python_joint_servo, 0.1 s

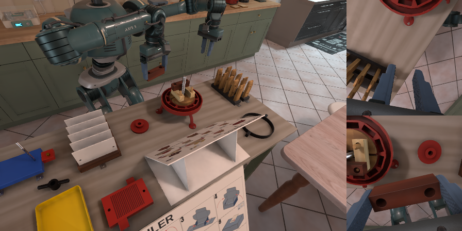R joints 112 26 -91 104 111 -94 88, 397 -61 286, 0 0 -100, -17 -99 0, 93. L joints 107 49 -90 93 103 -103 -52, 476 253 285, -2 -1 -100, -99 13 2, 27. Torso joints 384. Base. Camera 802 -553 677, -36 60 -71, 82 57 6
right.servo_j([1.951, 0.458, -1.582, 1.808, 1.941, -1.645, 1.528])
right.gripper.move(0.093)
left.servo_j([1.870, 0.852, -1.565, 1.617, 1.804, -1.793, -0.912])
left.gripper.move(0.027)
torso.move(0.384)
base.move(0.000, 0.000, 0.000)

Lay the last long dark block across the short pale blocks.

right.servo_j([1.951, 0.455, -1.583, 1.804, 1.941, -1.646, 1.527])
right.gripper.move(0.083)
left.servo_j([1.869, 0.854, -1.566, 1.615, 1.804, -1.792, -0.915])
base.move(0.002, 0.004, -0.006)
